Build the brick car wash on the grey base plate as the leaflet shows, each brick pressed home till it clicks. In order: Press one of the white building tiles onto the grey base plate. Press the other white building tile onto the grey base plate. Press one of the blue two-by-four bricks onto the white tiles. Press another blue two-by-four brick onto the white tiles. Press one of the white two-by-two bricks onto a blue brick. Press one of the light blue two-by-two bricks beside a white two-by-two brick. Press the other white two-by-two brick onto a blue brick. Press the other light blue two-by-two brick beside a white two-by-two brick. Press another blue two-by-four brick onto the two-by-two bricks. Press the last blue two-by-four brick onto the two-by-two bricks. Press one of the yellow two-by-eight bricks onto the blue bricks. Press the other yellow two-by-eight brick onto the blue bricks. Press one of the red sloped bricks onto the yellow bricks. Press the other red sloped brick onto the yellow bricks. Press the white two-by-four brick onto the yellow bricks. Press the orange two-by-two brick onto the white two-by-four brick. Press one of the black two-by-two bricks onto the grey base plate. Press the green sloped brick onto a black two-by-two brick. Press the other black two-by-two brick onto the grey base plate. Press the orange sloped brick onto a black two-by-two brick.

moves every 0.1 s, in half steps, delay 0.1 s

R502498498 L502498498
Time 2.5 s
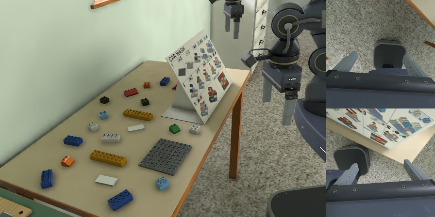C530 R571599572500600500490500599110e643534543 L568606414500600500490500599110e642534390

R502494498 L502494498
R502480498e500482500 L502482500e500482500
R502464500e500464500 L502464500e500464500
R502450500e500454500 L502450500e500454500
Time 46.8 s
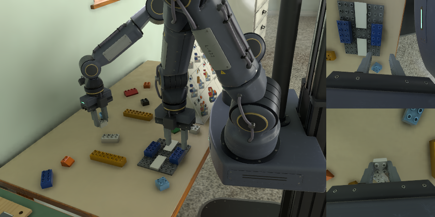C530 R437651484499600500565500576031e498550511 L503637428499600500589501455049e521516383

R594482426500484498500 L499422420
R593486428500484498500 L500448437
R596490427498486500500 L499472451
R594494426498486500500 L499496473
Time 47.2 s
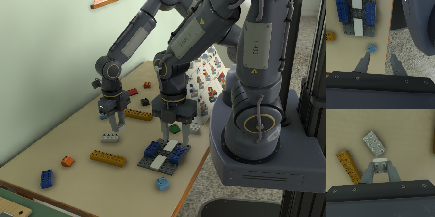C530 R457648468499600500556500583031e505539505 L502626414500600500589500455049e544513375

R591498428500486498500 L500506492
R589502432500486498500
R584508437500486500500e515486464 L502502500
R562514453500490500500e506496471
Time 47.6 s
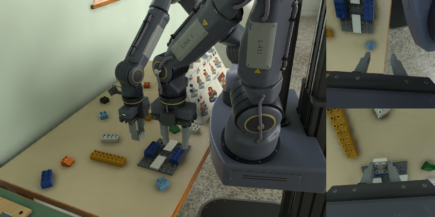C530 R475648454500600501547500588031e510534496 L502627413500600500589500455049e544513375

R541520469498494500500
R521520486
R509516496
hold
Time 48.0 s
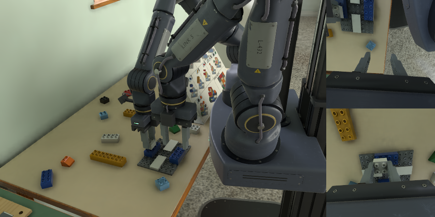C530 R480652449500600500545500589031e509535492 L502627413500600500589500455049e544513375

hold
hold
R502502502
R499508504
R499512504500498498500
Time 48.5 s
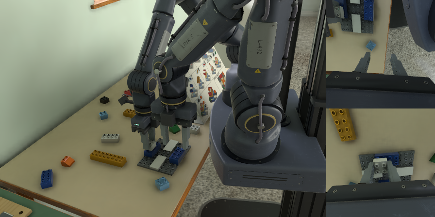C530 R480653450500600500545500589031e509535492 L502627413500600500589500455049e544513375

R500512502
R504506499500500500500
R506500499
R506500503
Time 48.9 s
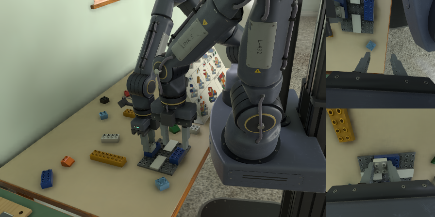C530 R480655450501600500545500589031e508536492 L502627413500600500589500455049e544513375

R501500506
R497500504
R496502497
R501506496
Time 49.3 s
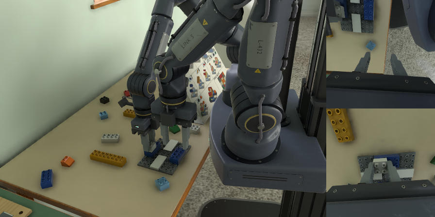C530 R480655450501600500545500589031e508537492 L502627413500600500589500455049e544513375

R504512501
R504516503
R504516503
hold
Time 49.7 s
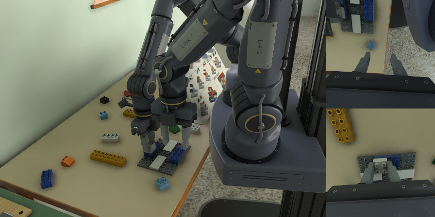C530 R479656450500600500545500589031e507537491 L502627413500600500589500455049e543513375

hold
R504508501
R504504501
R504502501
hold
hold
R504502501500500500511
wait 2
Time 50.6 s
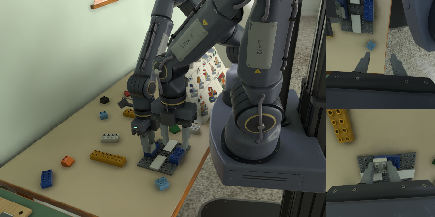C530 R479656450500600500545500589031e508537491 L502627413500600500589500455049e544513375

hold
hold
hold
R502488502
R502468502
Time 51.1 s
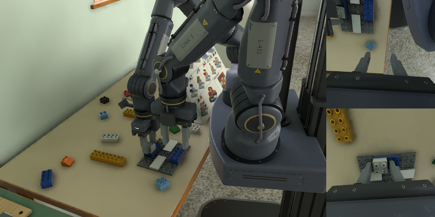C530 R480656450500600500545500589042e508537491 L502627413500600500589500455049e544513375

R488452518500494500500
R467450545500484500500
R448458571500476500507
R436472588500470500500
